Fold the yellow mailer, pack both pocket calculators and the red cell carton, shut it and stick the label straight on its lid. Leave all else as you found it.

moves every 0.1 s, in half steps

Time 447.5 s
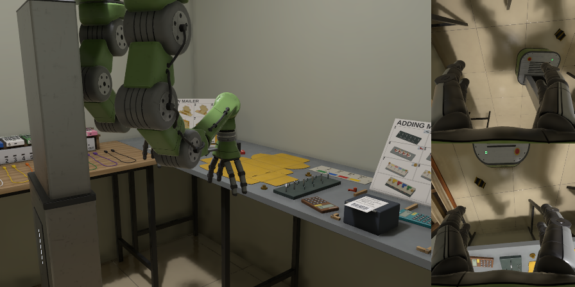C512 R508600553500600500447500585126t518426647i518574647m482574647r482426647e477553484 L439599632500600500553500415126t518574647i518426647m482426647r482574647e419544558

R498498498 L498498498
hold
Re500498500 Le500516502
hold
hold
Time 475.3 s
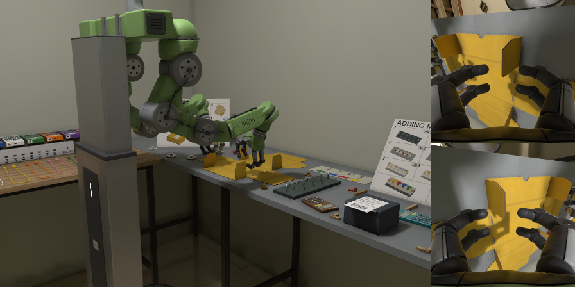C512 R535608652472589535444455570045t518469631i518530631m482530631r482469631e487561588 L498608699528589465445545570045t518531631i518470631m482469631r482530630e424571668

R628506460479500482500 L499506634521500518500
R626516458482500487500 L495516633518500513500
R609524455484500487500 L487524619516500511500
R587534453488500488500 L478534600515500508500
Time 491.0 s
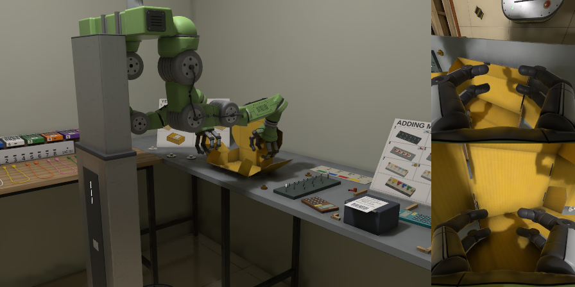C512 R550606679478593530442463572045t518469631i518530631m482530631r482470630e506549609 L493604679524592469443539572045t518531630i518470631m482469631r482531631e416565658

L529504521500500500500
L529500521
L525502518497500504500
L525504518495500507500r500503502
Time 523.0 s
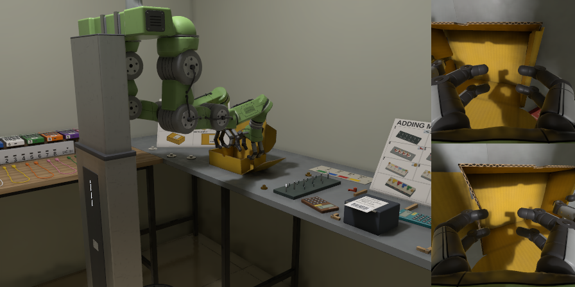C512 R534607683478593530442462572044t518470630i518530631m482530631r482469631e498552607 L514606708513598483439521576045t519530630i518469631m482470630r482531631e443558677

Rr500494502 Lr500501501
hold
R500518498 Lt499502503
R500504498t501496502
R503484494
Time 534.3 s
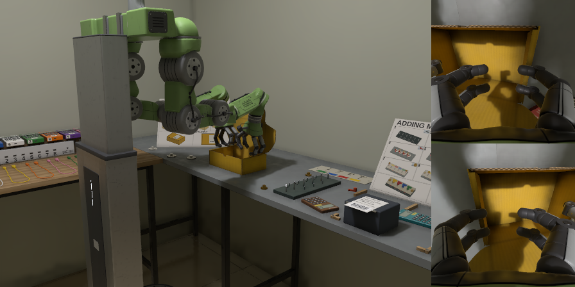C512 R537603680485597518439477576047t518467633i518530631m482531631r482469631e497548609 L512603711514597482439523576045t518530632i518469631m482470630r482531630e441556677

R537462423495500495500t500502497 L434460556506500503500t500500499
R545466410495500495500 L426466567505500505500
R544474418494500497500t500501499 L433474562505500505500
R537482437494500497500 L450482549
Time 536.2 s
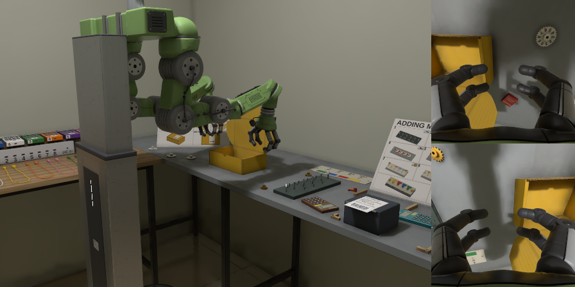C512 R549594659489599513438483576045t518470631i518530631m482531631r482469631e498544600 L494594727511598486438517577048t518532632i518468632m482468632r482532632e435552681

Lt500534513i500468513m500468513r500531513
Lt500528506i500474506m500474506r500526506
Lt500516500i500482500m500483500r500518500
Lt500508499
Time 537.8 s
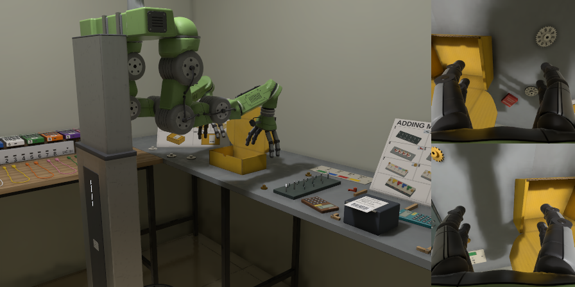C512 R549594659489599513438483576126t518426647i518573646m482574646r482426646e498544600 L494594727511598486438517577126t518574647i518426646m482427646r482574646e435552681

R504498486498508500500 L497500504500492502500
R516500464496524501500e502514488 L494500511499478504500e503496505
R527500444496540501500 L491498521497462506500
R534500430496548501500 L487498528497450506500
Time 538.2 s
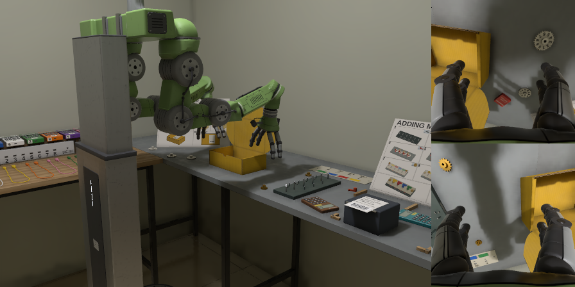C512 R553595652491599513451484586126t518426646i518574646m482574646r482426646e498546598 L493595730510599487427516566126t518574647i518426646m482427646r482574646e435551682

R539500423494554501500 L486498536499444506500
R540502417492558501500 L486498538499442508500
R542500414492562501500 L486498538497440508500
R543502412492562501500 L486498538499440508500
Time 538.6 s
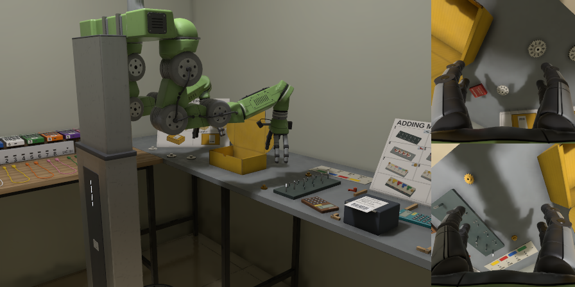C512 R562595635495599511492488599126t518426646i518574646m482574646r482426646e498546592 L490594738510599489405513528126t518574647i518426646m482427646r482574646e435547686

R545502412492562501500 L486498538499438508500
R545502412492562501500 L484498538499438508500
R544500414490562500500 L484498538499440508500
R544500414490562500500 L486498536499440508500
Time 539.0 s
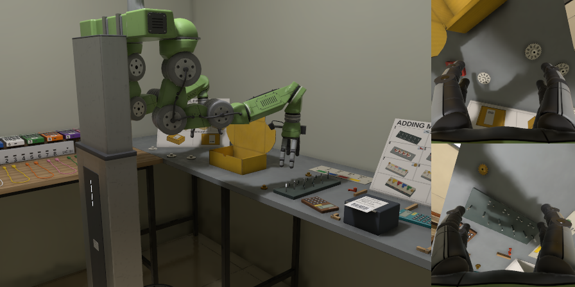C512 R573595617499600507538494592126t518426646i518574646m482574646r482426646e502545588 L487594746508599491402507482126t518574647i518426646m482427646r482574646e436544690

R542500416492560501500 L486500538499440508500
R539500421492556501500 L486500538499440506500
R536500429492550499500 L486498538499438504500
R531500436494544499500 L484498538501438506500
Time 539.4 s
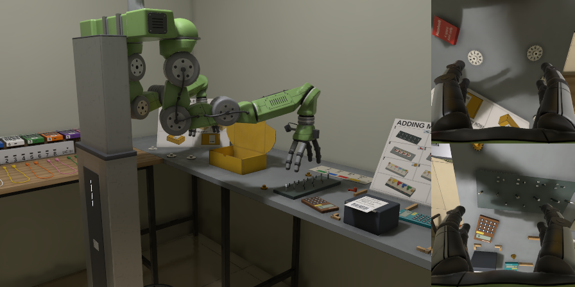C512 R582596600499600501573500568126t518426646i518574646m482574646r482426646e507543584 L484595755507600493420501440126t518574647i518426646m482427646r482574646e437540695

R521500455496532499500 L484498538501438506500
R509500479498516500500 L486498538501438504500
L484498538503440505500
L483498540503440505500
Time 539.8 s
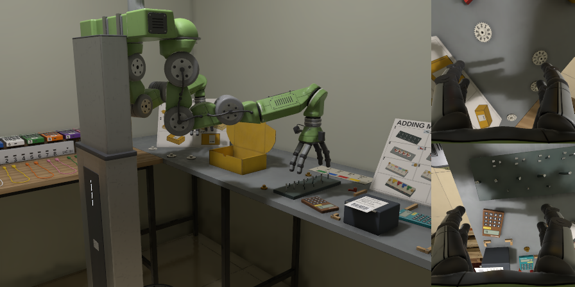C512 R586596594499600500583501556126t518426646i518574646m482574646r482426646e510542583 L481595762505600496451499413126t518574647i518426646m482427646r482574646e437536700

L484498538501438504500
L486498538501438504500
L486498538503440505500
L486498536503444505500
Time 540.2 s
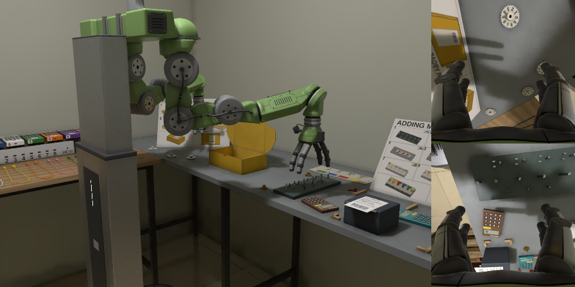C512 R586596594499600500583501556126t518426646i518574646m482574646r482426646e510542583 L478595771503600498495498400126t518574647i518426646m482427646r482574646e438532706

L487498532501448504500
L490498527502456502500
L493498517502472502500
L495498507502488500500
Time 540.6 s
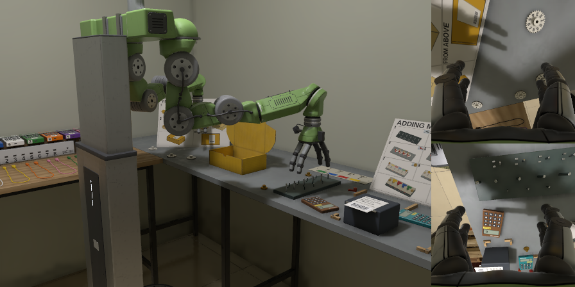C512 R586596594499600500582501557126t518426646i518574646m482574646r482426646e510542583 L475595778500600499532499405126t518574647i518426646m482427646r482574646e439530710

hold
R498498498
hold
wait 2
R498498500
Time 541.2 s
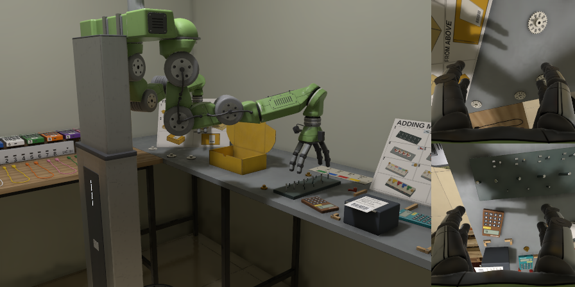C512 R586596594499600500583501557126t518426646i518574646m482574646r482426646e510542583 L475595779500600500533500406126t518574647i518426646m482427646r482574646e439531710

hold
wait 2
L498498498 B502500495
B508500481
B515501463
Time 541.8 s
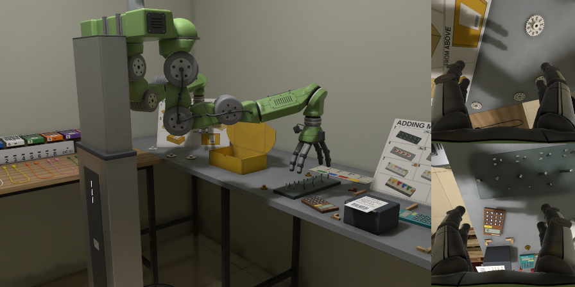C512 R586596592500600500583501556126t518426646i518574646m482574646r482426646e510542582 L477594778501600500532500405126t518574647i518426646m482427646r482574646e442531711

B520501450
B521501446
B519501452
B513501467
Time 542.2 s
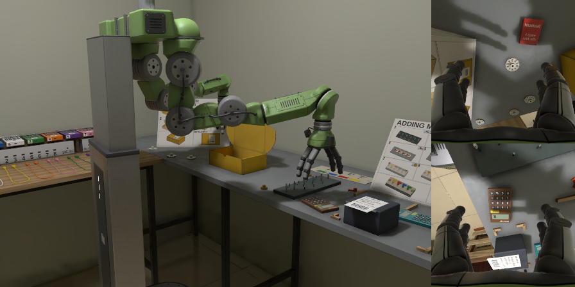C512 R590596575499600500590501543126t518426646i518574646m482574646r482426646e513542575 L509595775500600499518499402126t518574647i518426646m482427646r482574646e465531712

B505500486
hold
hold
hold
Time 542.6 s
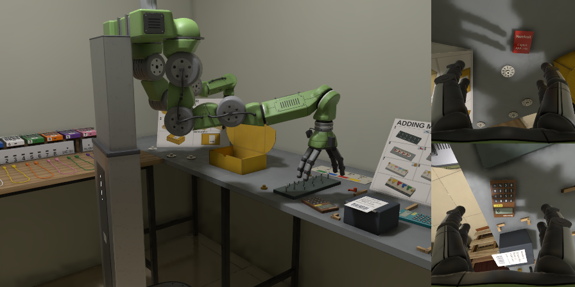C512 R589595569500600500592500539126t518426646i518574646m482574646r482426646e512542573 L516594772501600500514500401126t518574647i518426646m482427646r482574646e468531712

hold
hold
hold
hold
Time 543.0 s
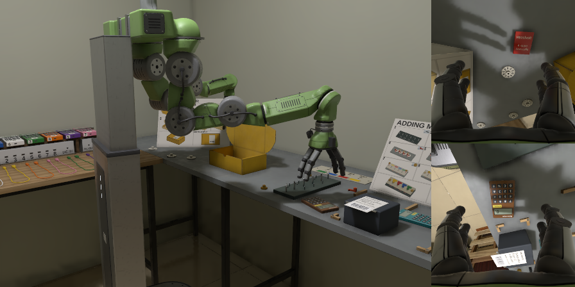C512 R590596570499600500592501539126t518426646i518574646m482574646r482426646e513542573 L517595772500600500514500401126t518574647i518426646m482427646r482574646e468531712

hold
hold
R496520499t500504500i500496500m500496500r500504500 L515502480t500496500i500504500m500504500r500496500
R498544502500500498500t500510500i500491500m500490500r500510500 L537508461t500491500i500510500m500509500r500490500
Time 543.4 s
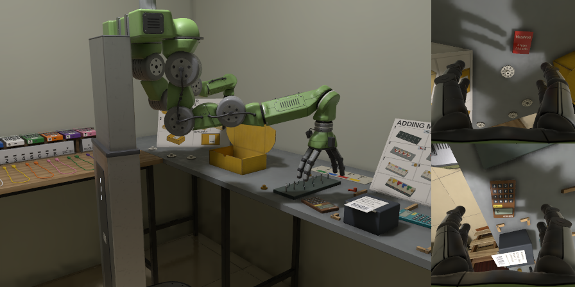C512 R589596569500600500592500539126t518426646i518574646m482574646r482426646e513543573 L517594772500600500514500401126t518574647i518426646m482427646r482574646e468531711

R498556502t500512500i500488500m500488500r500512500 L549514449t500488500i500512500m500512500r500488500
R498550500t500507500i500495500m500495500r500504500 L549518447t500490500i500512500m500512500r500488500
R498530500t500502501i500494502m500494502r500506502 L537524457t500493500i500512500m500512500r500488500
Rt500496500i500498500m500498500r500502500 L521532473t500495500i500512500m500512500r500488500
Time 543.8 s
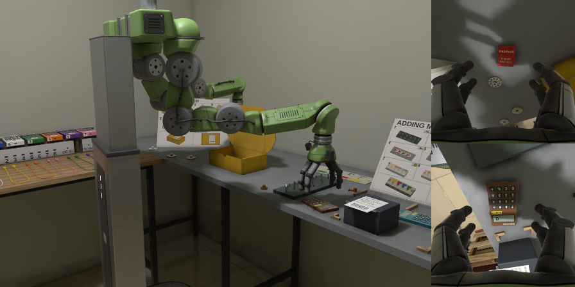C512 R589607570500600500592500539109t518438647i518563647m482563647r482437647e512548573 L528598762500600500514500401104t518560647i518441647m482441647r482559647e473533707

R496498499t500500499i500497499m500497499r500503499 L508540489t500495500i500505500m500505500r500495500
Rt500503499m500499499r500501499 L501544496500500500500t500494500i500505500m500504500r500495500
Rt500505501i500496501m500496501r500504501 L498528500t500493500
Rt500511501i500485501m500485501r500516501 Lt500499500i500508500m500508500r500492500
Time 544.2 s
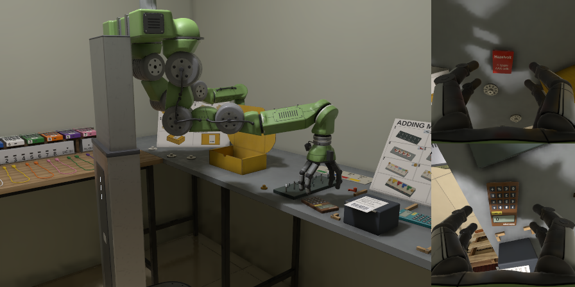C512 R589607570500600500592500539103t518440647i518559647m482559647r482441647e511548573 L530607760499600500514500401085t518552647i518450647m482450647r482550647e474536707

Rt500501500i500501500m500501500r500499500 Li500501500m500501500r500499500
Ri500505499r500495499 Lt500500499i500501500m500501500r500499500
Lt500497500i500498500m500498500r500502500
Lr500502500
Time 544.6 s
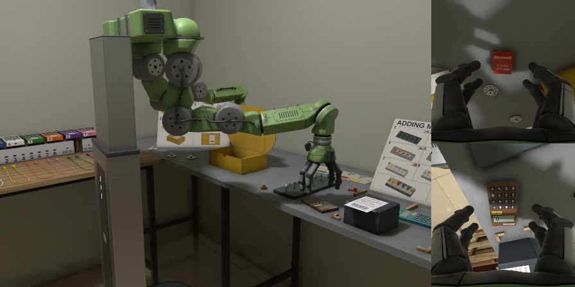C512 R589607570500600500592500539102t518441647i518558647m482558647r482442647e511548573 L530607760500600500514500401082t518551647i518453647m482453647r482547647e474536707

R498506500t500506500i500496500m500497500r500504500e504492501 L498506500t500494500i500505500m500505500r500495500
R498516498t500509500 L498516500500502500500t500494500i500505500m500505500r500495500
R500530498t500506500i500495500m500496500 L496528499i500505500m500505500r500495500
R498544500t500501500i500495500m500496500r500504500 L496544499500502500500t500497500i500505500m500505500r500495500
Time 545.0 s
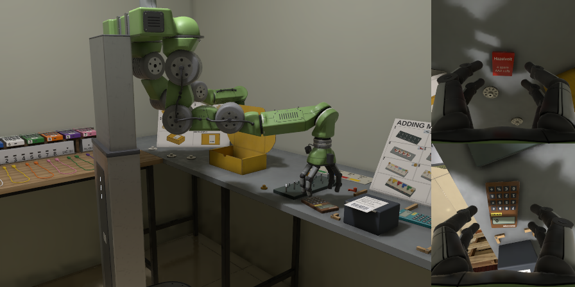C512 R589611569500600500592500539091t518448647i518555647m482556647r482445647e512548573 L530611760500600500513500401072t518544647i518457647m482457647r482543647e474537707

R498546500i500495500m500496500r500504500 L498546500t500497500i500505500m500505500r500495500
R498542500t500501500i500495500m500496500r500504500 L498540500t500496500i500505500m500505500r500495500
R498530500t500502500i500495500m500496500r500504500 L496530499t500495500i500505500m500505500r500495500
R498520500t500503500i500495500m500496500r500504500 L496522497t500495500i500505500m500505500r500495500
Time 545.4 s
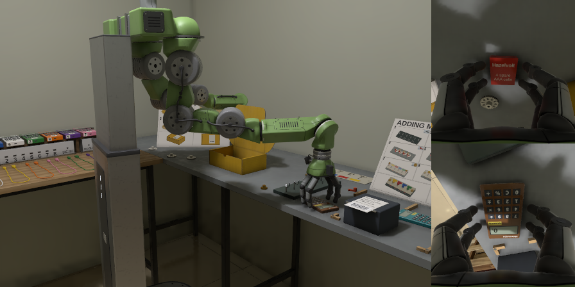C512 R589620569500600500592500539085t518448647i518550647m482552647r482449647e512552573 L530619760499600499512499401063t518541647i518462647m482462647r482538647e475541708

R498512500t500503500i500495500m500496500r500504500 L498512498t500495500i500505500m500505500r500495500
Rt500503500i500495500m500496500r500504500 Lt500495500i500505500m500505500r500495500
Rt500503500i500495500m500496500r500505500 L498500500t500495500i500505500m500505500r500495500
Rt500503500i500495500m500496500 Lt500495500i500505500m500505500r500495500e493548493
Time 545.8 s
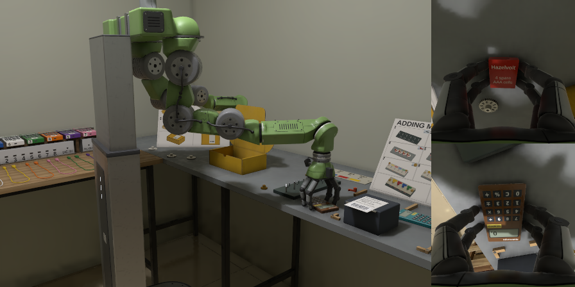C512 R589622570500600500592500539075t518452647i518543647m482547647r482454647e512553573 L530622760500600500512500401050t518533647i518468647m482468647r482532647e475542708

Rt500503500i500495500m500496500r500505500 Lt500495500i500505500m500501500r500499500
Rt500503500i500495500m500496500r500505500 Lt500496499i500505499m500505499r500495499
Rt500504500i500500499m500495500r500500499 Lt500491497i500514496m500515496r500485496
Rt500499500m500495500r500499500 Lt500485495i500523493m500524493r500477493
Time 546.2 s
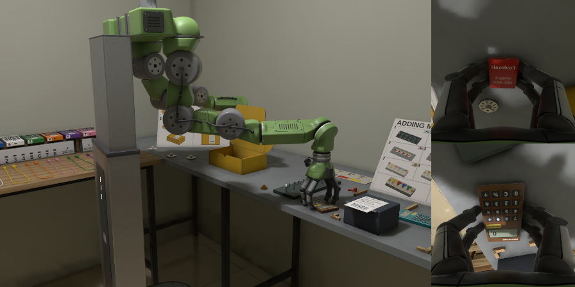C512 R589622570500600500592500539070t518455647i518541646m482542647r482456646e512553573 L530622760500600500512500401045t518531646i518470646m482469646r482531646e475542708

Rm500495500 Lt500483495i500525492m500525492r500475492
Rt500504500i500493500m500495500r500507500 Li500524493r500476493
Rt500512499i500484499m500485498r500517499 Lt500484496
Rt500519497i500476496m500476495r500526496 Lm500524493
R498494498i500475496m500475495r500526496 L498492498
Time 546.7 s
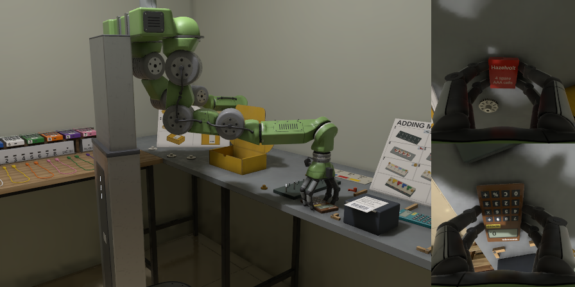C512 R589622570500600500592500539067t518457647i518539646m482540647r482457647e512553573 L530622760500600500512500401044t518530646i518470646m482470646r482530646e475542708

R498486498i500475495 L498484498
R498466500t500517498 L498466500
R498446500 L498446500
R498426500 L498426500
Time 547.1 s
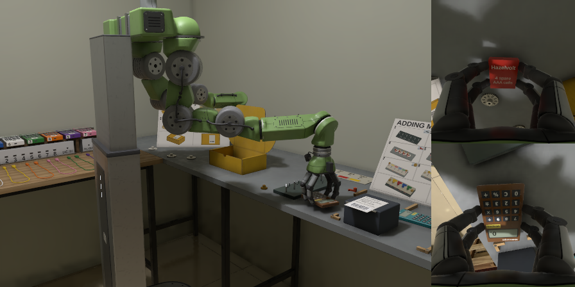C512 R589617569500600500592500539066t518457646i518539646m482540647r482458646e511550573 L530617760500600500512500401044t518530646i518470646m482470646r482530646e474539707

R498414500e508474499 L496414497
R498428500e510486500 L496428497500500500500
R498464498 L498464500
hold
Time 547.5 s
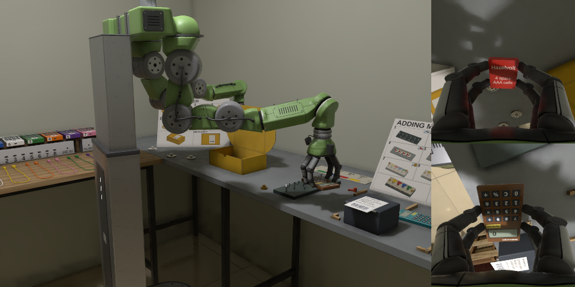C512 R589602569501600500592499539066t518457646i518539646m482540647r482458646e512547573 L529602760500600500512500401044t518530646i518470646m482470646r482530646e474533706

hold
hold
R498498500
hold
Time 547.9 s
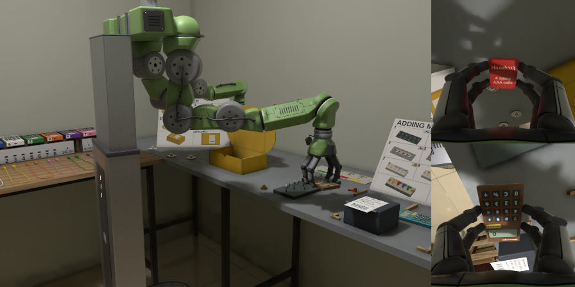C512 R589602569500600500592500539066t518457646i518539646m482540647r482458646e512546573 L530602760500600500512500401044t518530646i518470646m482470646r482530646e474532707

L496496497
L496496499
hold
L498498500
hold
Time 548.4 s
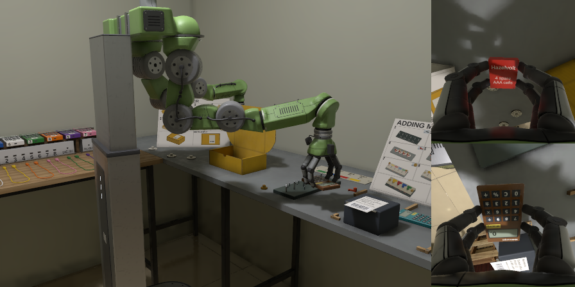C512 R589602569500600500592500539066t518457646i518539646m482540647r482458646e512546573 L529601760500600500512500401044t518530646i518470646m482470646r482530646e474532707

R498496502500498500500
R495488503
R492478513500494500500e499498504
R478480537500484500500e488514514 Le502500502
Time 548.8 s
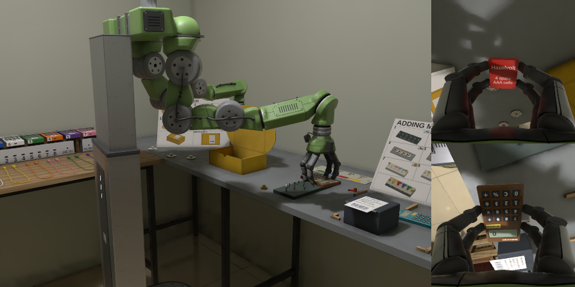C512 R588600571500600500591500541066t518457646i518539646m482540647r482458646e511546574 L529601760500600500512500401044t518530646i518470646m482470646r482530646e474533706

R463488565500472500500e474528522 Le502498502
R451494587500462500500e467532527 Le502498502
R445498601502456500500e461526528
R442498608502452502500e465524529 Le504500503
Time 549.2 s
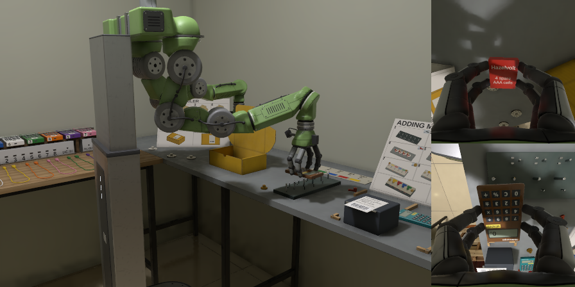C512 R577598591501600500574499567066t518457646i518539646m482540647r482458646e503552579 L529602760500600500512500401044t518530646i518470646m482470646r482530646e474533706

R441498612500450502500e467516527
R441500614500450502500e470508525
R439500612502450502500e474502524
R439498612502450502500e480502525
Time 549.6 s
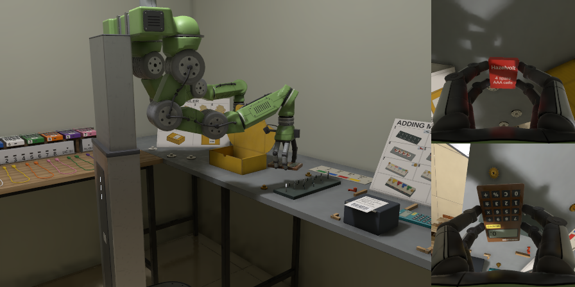C512 R564598615501600499545500589066t518457646i518539646m482540647r482458646e496555584 L529601760500600500512500401044t518530646i518470646m482470646r482530646e474532707

R439498614502450502500e486502526
R439498614502450502500e491500531
R441498614502450502500e499502534 Le502498502
R441498614502450500500
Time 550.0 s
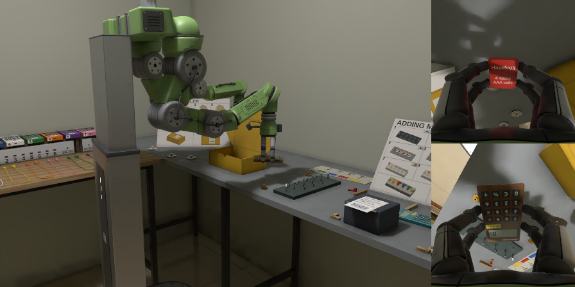C512 R552598636500600499514501599066t518457646i518539646m482540647r482458646e493555590 L529601760500600500512500401044t518530646i518470646m482470646r482530646e474533706

R439498614502450500500
R439498612502450502500
R439496612502450502500
R442496608502452500500
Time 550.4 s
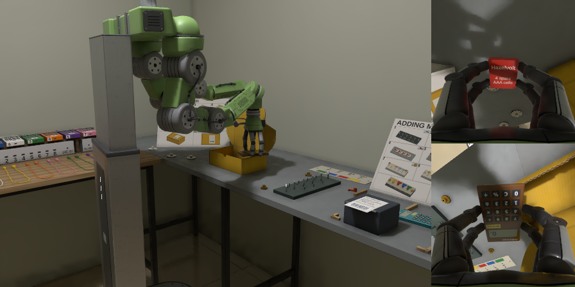C512 R538598663500600499473501596066t518457646i518539646m482540647r482458646e494554601 L529601760500600500512500401044t518530646i518470646m482470646r482530646e474532706

R445498605504454501500
R452498596504458501500
R462498585502462500500
R483500568502468500500
